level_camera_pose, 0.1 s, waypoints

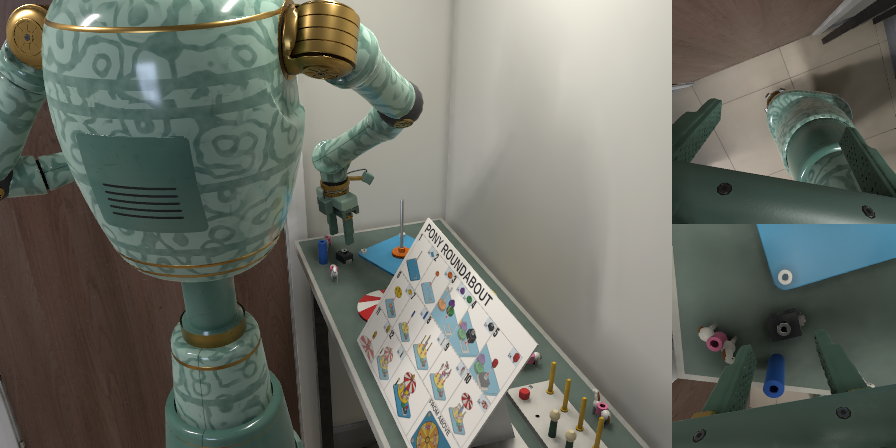R -16 792 1484, 7 100 5, 57 0 -82, 55. L -410 689 1373, 7 98 20, 94 0 -33, 110. Base. Camera 866, -2 46 89, 100 4 0
R496698621507600505557500418055 L397672593507598520594500467110 B500500500

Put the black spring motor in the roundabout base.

R497702621508600505557500418050 L398672593506598520594500467110 B500500501
